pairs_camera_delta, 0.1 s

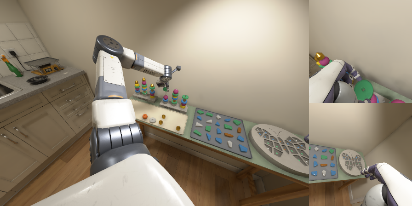R 365 53 224, 0 77 64, 89 -29 35, 96, tips 15 -12 123, 21 106 124, 4 106 125, -13 107 122, -28 104 102. L 90 -116 817, 29 64 71, 45 57 -69, 27, tips 15 -18 124, 15 -75 125, 7 -45 63, -10 -43 56, -22 -42 51. Base. Head 63 40. Camera 608, 0 -77 -64

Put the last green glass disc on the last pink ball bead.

R: position x=+0 y=+0 z=+0 | L: position x=+1 y=+4 z=+0 grip=-15 thumb thumb_x=+1 thumb_y=-9 thumb_z=-1 index index_x=+1 index_y=+9 index_z=-1 middle middle_x=+0 middle_y=+0 middle_z=+0 ring ring_x=+0 ring_y=+0 ring_z=+0 little little_x=+1 little_y=+1 little_z=+1 | base forward=+0 left=+0 turn_left=+0.0 | head pan=-0.1 tilt=+0.0
